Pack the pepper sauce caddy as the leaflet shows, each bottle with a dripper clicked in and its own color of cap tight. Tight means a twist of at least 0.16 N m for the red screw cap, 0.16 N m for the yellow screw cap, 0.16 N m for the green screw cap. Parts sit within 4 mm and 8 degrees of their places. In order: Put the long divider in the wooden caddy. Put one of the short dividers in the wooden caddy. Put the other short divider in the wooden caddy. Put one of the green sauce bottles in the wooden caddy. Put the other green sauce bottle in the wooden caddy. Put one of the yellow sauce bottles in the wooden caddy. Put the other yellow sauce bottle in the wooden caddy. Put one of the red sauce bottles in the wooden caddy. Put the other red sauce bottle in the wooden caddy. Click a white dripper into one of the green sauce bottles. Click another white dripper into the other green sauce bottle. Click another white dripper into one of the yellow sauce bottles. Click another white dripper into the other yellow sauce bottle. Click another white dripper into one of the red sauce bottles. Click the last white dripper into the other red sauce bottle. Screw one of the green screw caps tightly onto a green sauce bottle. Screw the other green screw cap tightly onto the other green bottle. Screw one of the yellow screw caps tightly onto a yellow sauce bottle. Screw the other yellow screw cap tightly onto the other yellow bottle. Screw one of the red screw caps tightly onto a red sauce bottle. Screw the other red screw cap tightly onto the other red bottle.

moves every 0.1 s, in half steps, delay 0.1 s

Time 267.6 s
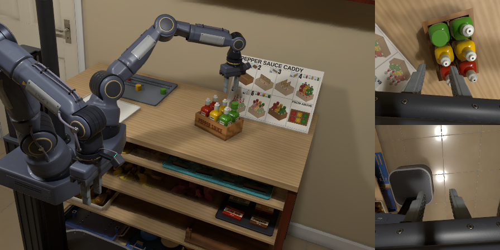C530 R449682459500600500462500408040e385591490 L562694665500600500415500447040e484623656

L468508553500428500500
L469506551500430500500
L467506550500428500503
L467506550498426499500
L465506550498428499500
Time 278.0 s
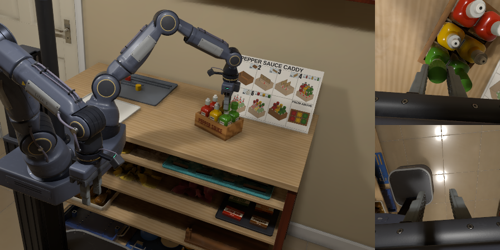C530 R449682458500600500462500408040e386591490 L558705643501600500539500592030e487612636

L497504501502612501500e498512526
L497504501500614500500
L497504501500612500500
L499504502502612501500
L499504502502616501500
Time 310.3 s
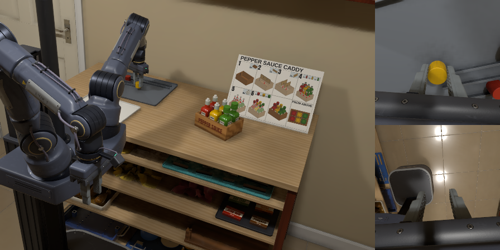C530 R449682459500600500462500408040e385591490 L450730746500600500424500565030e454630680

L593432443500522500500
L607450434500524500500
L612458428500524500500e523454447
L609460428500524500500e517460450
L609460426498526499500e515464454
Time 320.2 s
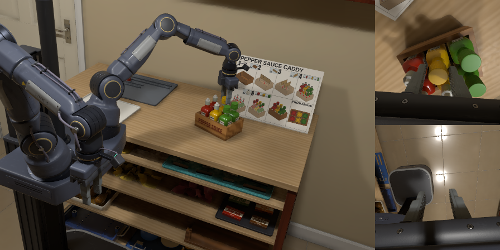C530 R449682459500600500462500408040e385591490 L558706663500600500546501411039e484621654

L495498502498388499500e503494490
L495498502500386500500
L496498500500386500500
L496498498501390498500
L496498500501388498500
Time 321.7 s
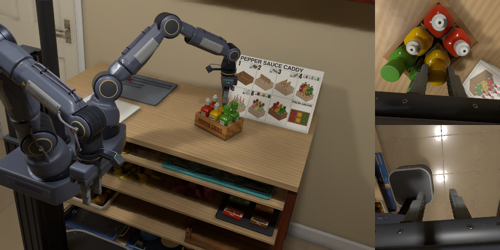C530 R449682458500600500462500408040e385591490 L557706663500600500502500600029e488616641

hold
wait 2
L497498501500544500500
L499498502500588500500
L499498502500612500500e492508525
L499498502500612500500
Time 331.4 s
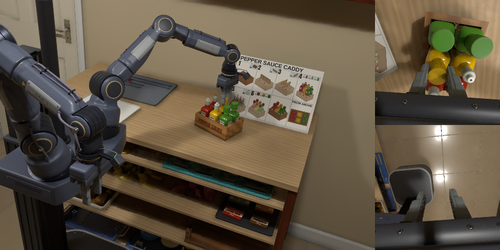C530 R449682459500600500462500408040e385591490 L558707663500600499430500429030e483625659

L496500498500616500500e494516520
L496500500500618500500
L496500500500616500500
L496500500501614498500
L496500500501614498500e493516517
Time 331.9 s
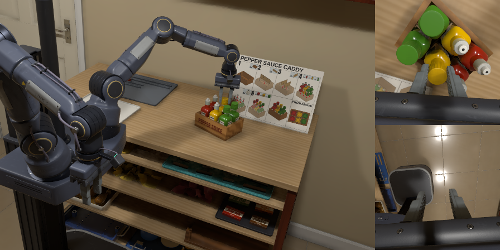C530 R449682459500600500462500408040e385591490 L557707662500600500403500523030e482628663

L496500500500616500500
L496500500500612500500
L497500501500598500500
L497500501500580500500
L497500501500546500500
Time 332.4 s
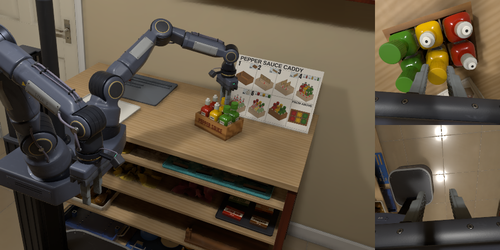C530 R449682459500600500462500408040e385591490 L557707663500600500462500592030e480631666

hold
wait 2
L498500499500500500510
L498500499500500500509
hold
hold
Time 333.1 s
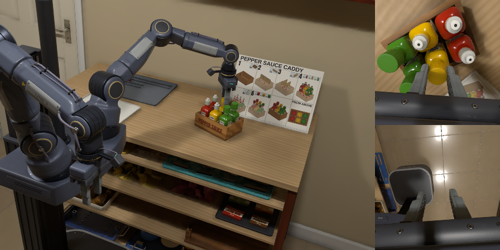C530 R449682459500600500462500408040e385591490 L557707663500600500475500597030e480632667

hold
hold
L496496498501476498500
L498496499501436498500e499494497
L499496497500406500500
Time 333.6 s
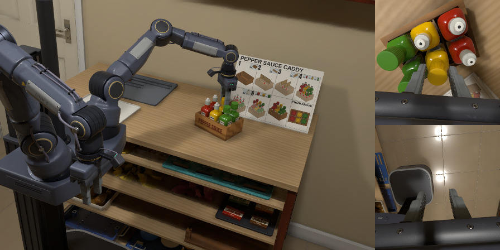C530 R449682459500600500462500408040e385591490 L557707663500600500464500593039e480632667

L499498497500396500500
L499498497500396500500
L498498499500394500500
L500498500500396500500
L500498500501392498500e504490488
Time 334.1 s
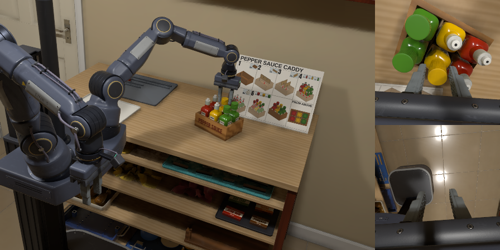C530 R449682459500600500462500408040e385591490 L557707662500600500404500528039e481629664

L500498500501392498500
L498498499500392500500
L500496500500394500500
L500496500500396500500
L499498502501394498500e503492490
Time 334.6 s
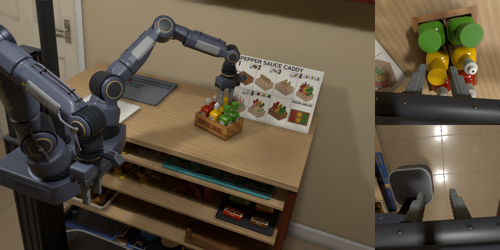C530 R449682459500600500462500408040e385591490 L558707662500600500422500437039e483626660

L499498502501396498500
L497498501500396500500
L497498501498394499500
L496498503498394499500
L496498503500394500500
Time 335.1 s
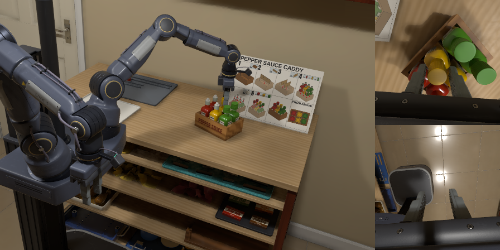C530 R449682459500600500462500408040e385591490 L558707663500600500504500400039e484623656

L497496501500392500461
L497498501500394500500e504494488
L497498501500418500500
L497500501500456500500
hold
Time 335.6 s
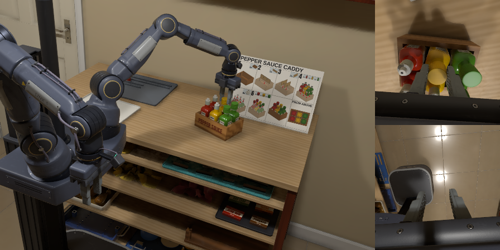C530 R449682459500600500462500408040e385591490 L558707663500600500577500436030e485621653

hold
L498500499500528500500
L498500499500558500500
L498500499500572500500
L498500499500572500500
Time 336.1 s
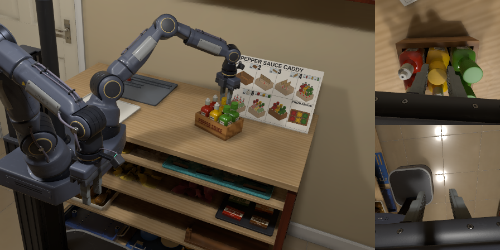C530 R449682459500600500462500408040e385591490 L558707663500600500560500420029e485621653

L498500499500572500500
L498500499500572500500e495510513
L498500499500572500500
L496500498500570500500
L496500498500570500500
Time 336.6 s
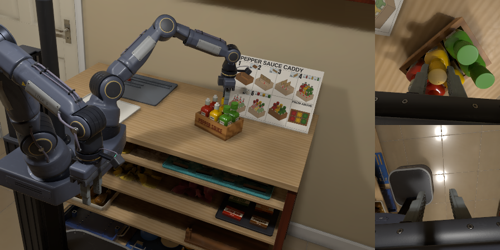C530 R449682459500600500462500408040e385591490 L558707663500600500500500400029e484623656

L496500498500572500500
L496500498500572500500
L496500498500572500500
L496500498500574500500e497512514
L498498499500494500500
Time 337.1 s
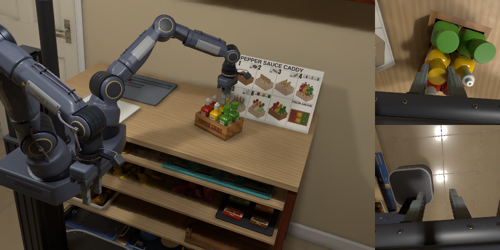C530 R449682459500600500462500408040e385591490 L558707663500600500441500419030e483624658

hold
hold
hold
hold
L498498499500492500500
L498498499500486500511
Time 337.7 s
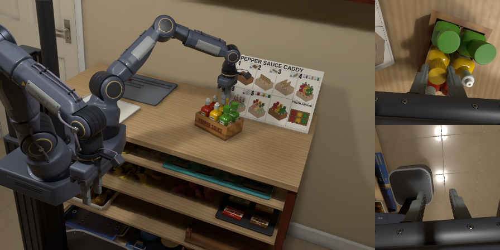C530 R449682459500600500462500408040e385591490 L558707663500600500449500414029e483625658

L497498501500488500500
hold
L497498501
hold
hold
L498468499
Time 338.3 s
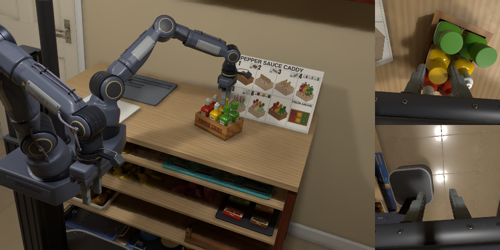C530 R449682459500600500462500408040e385591490 L558707663500600500455500411040e483625658

L496440503501498498500
L487428520501484498500
L476442542500468500500
L468470567500450500500
L462500582498438499500
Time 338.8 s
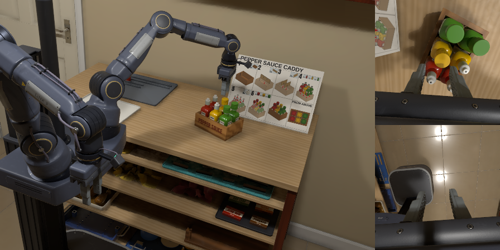C530 R449682458500600500462500408040e385591490 L556695667500600500465500406040e480620657

L458516589498432499500
L456518590500432500500
L452518588500430500500
L448518586500430500503
L445518584500430500500
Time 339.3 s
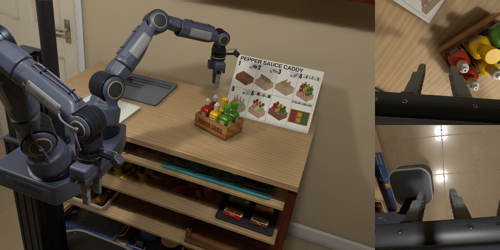C530 R449682459500600500462500408040e385591490 L546698689500600500523500403040e475620661

L443518583500432500500
L439520583500430500500
L435518581500430500500e478512525
L432516578500432500500e478510525
L429516576500432500500e479510523
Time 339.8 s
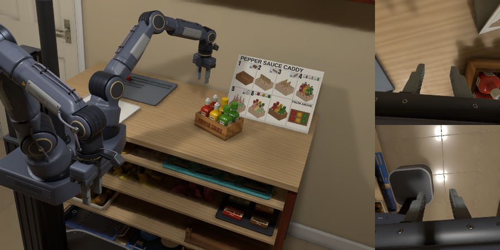C530 R449682459500600500462500408040e385591490 L531704710500600499576499435043e470622666

L428514573502432501500e480512521
L424514568502432501500
L419510568501430498500
L416508567501430498500
L416506562500430500500
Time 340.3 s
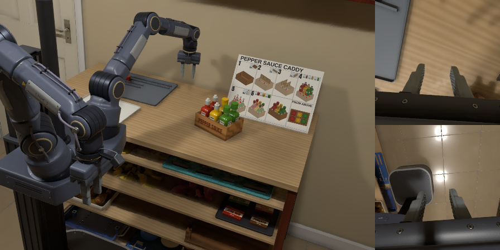C530 R449682459500600500462500408040e385591490 L513708729501600500600499491043e465625672

L415506559500432500503
L410506557500432500500
L407506553500432500500
L403512551500430500500
L403516548500430500500
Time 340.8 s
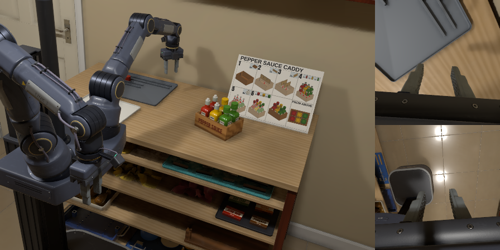C530 R449682459500600500462500408040e385591490 L490710745501600500586500551046e459628677

L401520543500430500500
L399524538500432500500
L398528535502432501500
L394532535502430501500e458528525
L395532533500432500500
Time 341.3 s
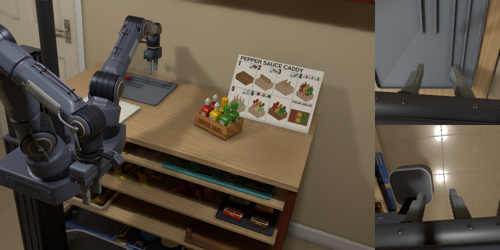C530 R449682459500600500462500408040e385591490 L465716756501600500540500591046e451634683

L404530529500436500500
L421526522500448500500
L442520517500462500500
L469508508502480501500
L488502501502492501500
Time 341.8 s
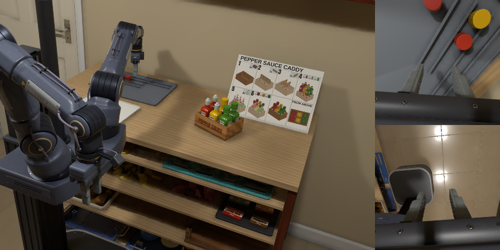C530 R449682459500600500462500408040e385591490 L443723763501600499490501600046e441643688

hold
L501498498
hold
hold
hold
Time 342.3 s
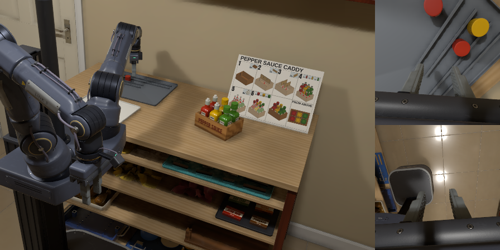C530 R449682459500600500462500408040e385591490 L442724764500600500487500599046e441643688

hold
hold
L501498498
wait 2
L499498497
hold
B496501500
B484502499
B468505498
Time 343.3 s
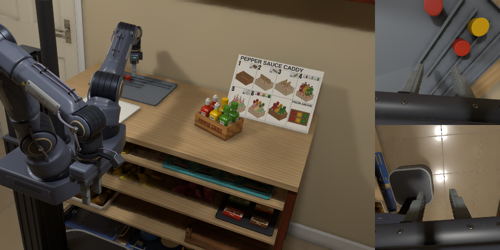C530 R448682459500600500462500408040e385591490 L442724764500600500487500599046e441643689

B454507498
B448508498
B450507498
B457506497
B473504498
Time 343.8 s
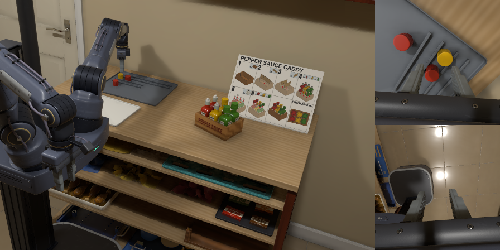C530 R426682471500600500461500408040e365591502 L422724776500600500488500599046e423643700

hold
hold
hold
hold
hold
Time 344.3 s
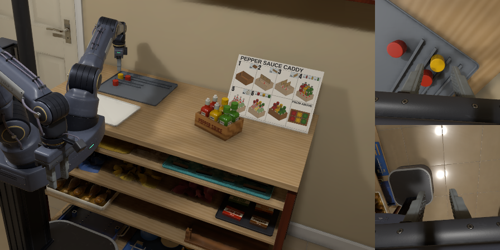C530 R423682473500600500461500408040e360591506 L420724778500600500488500599046e418643703

hold
hold
L508514497
L516530499
L515540501
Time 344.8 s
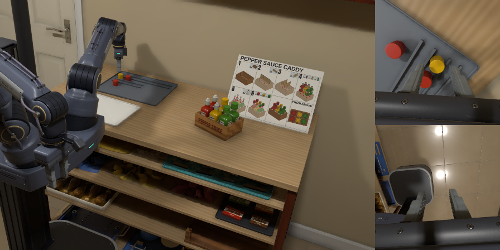C530 R422682473500600500461500408040e359591505 L420726778500600500488500599046e418643703

L508540502
L503540499
L501532498
L499518497
L499506497
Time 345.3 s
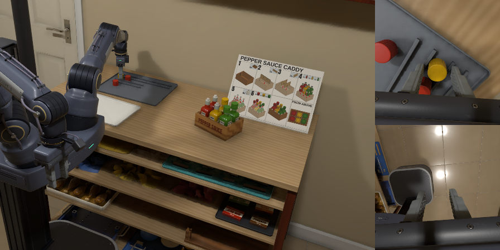C530 R422682473500600500461500408040e359591505 L422736779500600500488500599046e419650705

hold
L499498497500500500460
L498496499500500500460
L498496499500500500460
hold
hold
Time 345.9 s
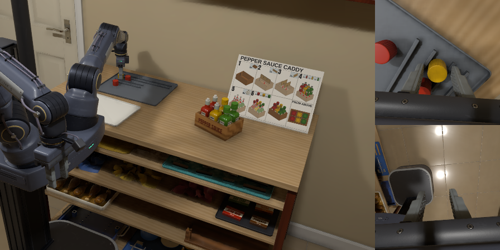C530 R422682473500600500461500408040e359591505 L422736779500600500488500599046e419650705

L499498497500500500466
hold
hold
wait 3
L499468497
L505438496
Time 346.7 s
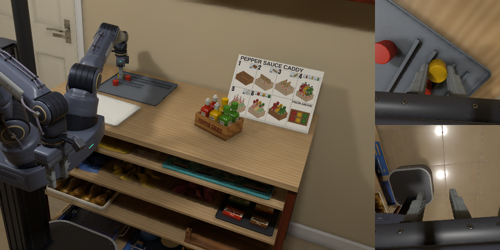C530 R422682473500600500461500408040e359591505 L422736778500600500488500599030e419650705

L530418477500502500500
L561422453500504500500
L587440433500506500500
L602456422500506500500
L608468419500508500500
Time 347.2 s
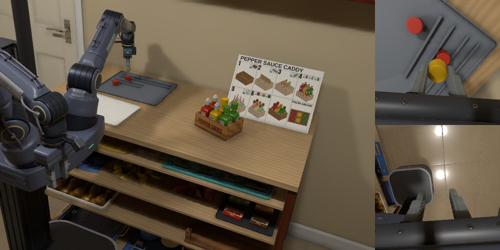C530 R422682473500600500461500408040e359591505 L436719768500600500491500600030e425633697

L606468418500508500500e536442449
L606468413500508500500
L604468412498508499500
L601470415498506499500
L600470412500506500500
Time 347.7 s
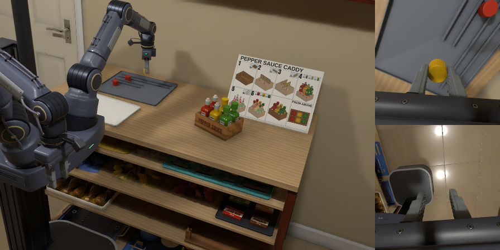C530 R423682473500600500461500408040e359591505 L463711747500600500498500600030e435618684

L599468410500508500500
L599468405500508500500
L596468406498508499500e516480465
L595470405498506499500e516484470
L590470405500506500500e519488472
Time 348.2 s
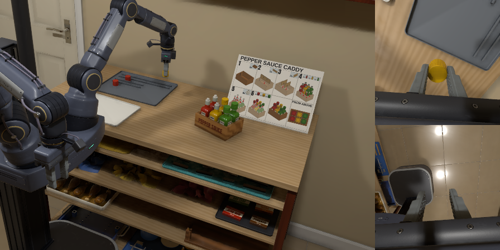C530 R423682473500600500461500408040e359591505 L489704724500600500504500600030e441610672

L595468401500508500500
L593468400500508500500
L588468400498508499500
L587470399498508499500
L585468398500508500500
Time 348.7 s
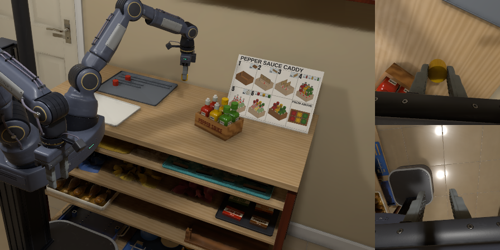C530 R423682473500600500461500408040e359591505 L513696698500600500511500599030e447608665

L583470397500506500500
L582468394500508500500
L579468397501508498500e546520472
L578468394499508497500
L579468392498506499500
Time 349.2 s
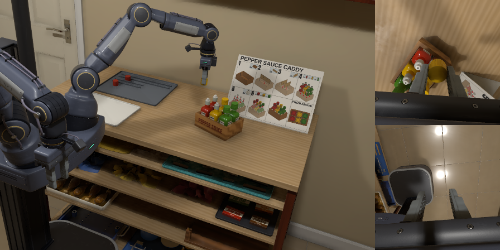C530 R423682473500600500461500408040e359591505 L535688671500600501518499598030e458612657

L571476402500506500500
L552498426
L528522460501504498500
L507522486
hold
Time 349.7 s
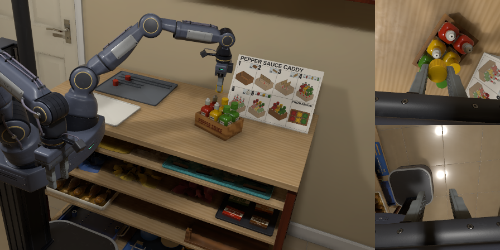C530 R423682473500600500461500408040e359591505 L549688653500600501522499598030e470619648

hold
hold
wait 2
L496500503
hold
L496498503
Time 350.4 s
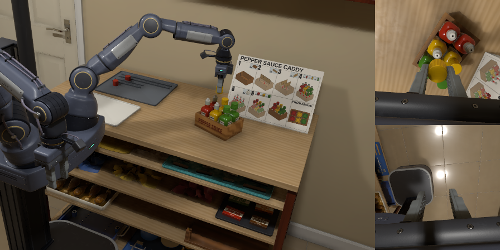C530 R423682473500600500461500408040e359591505 L549688653500600500522499598030e471620648

hold
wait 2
L496524500
L496550500
L496562500
L498556499
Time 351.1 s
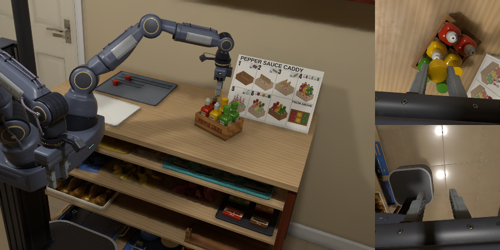C530 R423682473500600500461500408040e359591505 L548693653500600500522499598030e471620648

L498542499
L497528501
L497522501
L497520501
hold
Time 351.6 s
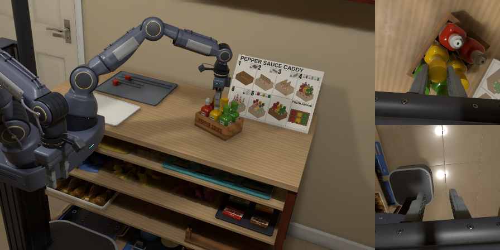C530 R423682473500600500461500408040e359591505 L548704653500600500522500598030e473623649

L497514501
hold
hold
L497514501499544502500e502510513
L497514501501588503500e501514521
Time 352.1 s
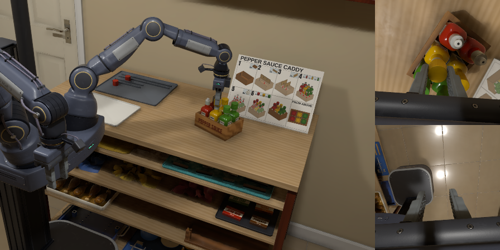C530 R422682473500600500461500408040e359591505 L548704653501600500522500598030e473623649

L497510501502612501500
L497506501500612500500
L497506501500616500500
L497504501500614500500
L497504501500616500500
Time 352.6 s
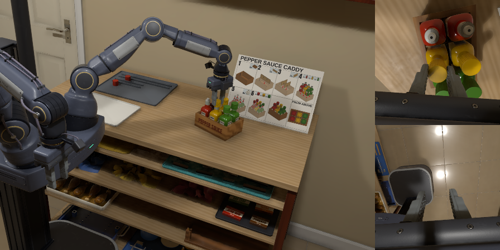C530 R422682473500600500461500408040e359591505 L548705652500600500590500545030e472625653

L496504503500616500500e498512521
L496504503500616500500
L496506503500612500500
L496506503502616501500
L498506504502614501500
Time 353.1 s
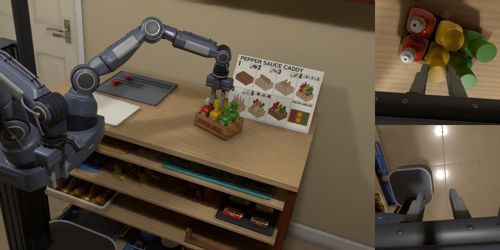C530 R423682473500600500461500408040e359591505 L548705652500600499585500447030e472627658

L498504504502614501500e500516518
L498504504500614500500
L498506504500614500500
L497506501502614501500
L497504501502614501500
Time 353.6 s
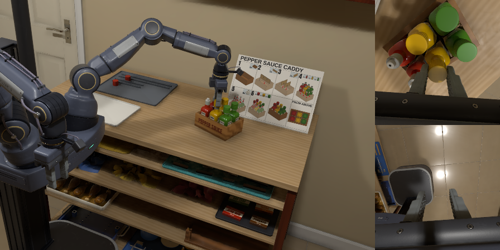C530 R423682473500600500461500408040e359591505 L548705653500600499500499400030e471630661

L497506501500616500500
L499506502500614500500e500518518
L499506502500612500500
L499506502500612500500
L497504501500612500500
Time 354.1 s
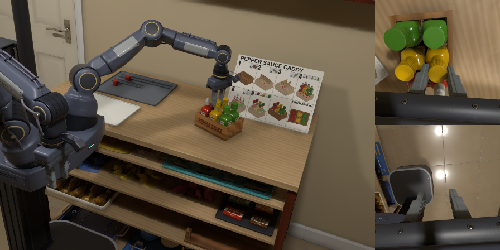C530 R423682473500600500461500408040e359591505 L548705653500600500415500447030e471633665

L498504499501614498500
L498504499500614500500e502518513
L498504499500616500500
L498504499500614500500
L498504499500612500500
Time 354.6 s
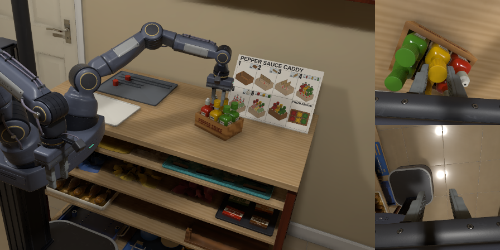C530 R423682473500600500461500408040e359591505 L548705653500600500410500543030e472636667

L498504499500614500500e502518510
L498504499500616500500
L498504499500606500500
L497504501500568500500
L497504501500528500500
